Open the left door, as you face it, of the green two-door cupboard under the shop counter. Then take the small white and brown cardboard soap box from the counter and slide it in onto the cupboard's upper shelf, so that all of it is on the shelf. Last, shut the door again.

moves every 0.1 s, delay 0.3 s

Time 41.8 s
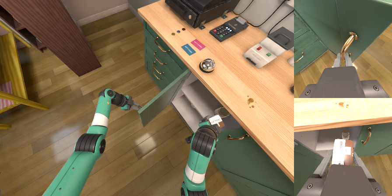C569 R584645266559573535541510410061e547631192 L494672295566575493489500401012e450610242

R486567482493493504500
R488567481494493504500
R489567480494493504500
R489567479495493504500
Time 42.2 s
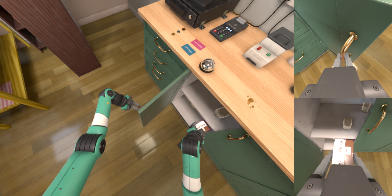C569 R578668261553579532550503413061e548632182 L494672295566575493489500401012e450610242

R489565481496493504500
R489560483497494504500
R490549487498494504500
R492536491
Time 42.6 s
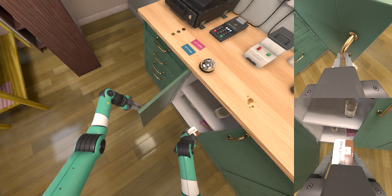C569 R574691255547583531556499417061e548632176 L494672295566575493489500401012e450610242

R494522495500497503500
hold
hold
R499501499
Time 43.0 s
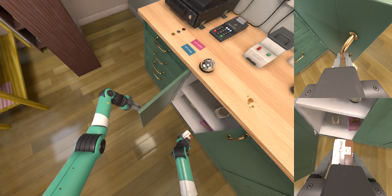C569 R571707251542585532561500421061e548632175 L494672295566575493489500401012e450610242

hold
hold
hold
hold
hold
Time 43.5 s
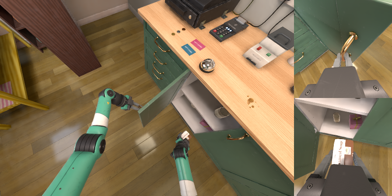C569 R571709250540585533562501421061e548632175 L494672295566575493488500401012e450610242

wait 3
B500499501
L498502498 B501498503
R499500499 L498502497499500501500 B502496505
L498502496499501501500 B503495506
L498502496 B503494507
L498502495499502501500 B503494508
L498502495 B504493509
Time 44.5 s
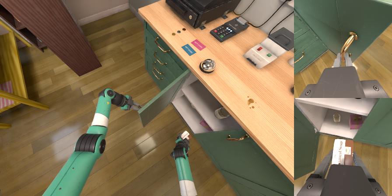C569 R571709250540585533562501421061e548632175 L493672295566575492488501401012e450610242

L497502494499502501500 B505492510
L497502494499502501500 B506490512
L497502493499503501500 B506489513
L497502493499503501500 B506488514
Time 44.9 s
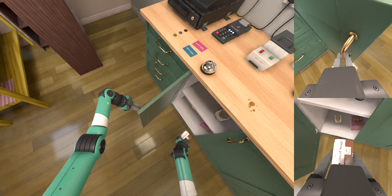C569 R571709250540585532562501421061e549632175 L493672294566575491486501401012e450610242

L497502493499503501500 B506488515
L497502492499504501500 B507487516
L497502492499504501500 B508487516
L496502492499504501500 B508486517
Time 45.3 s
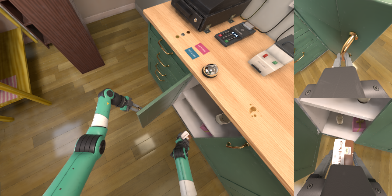C569 R571709250540586532562501421061e549632175 L493672292565575489482501402012e450610241

L497502492499504501500 B508486518
L497502492499504501500 B508485518
L496502491499504501500 B508485519
L496502491499504501500 B508484519
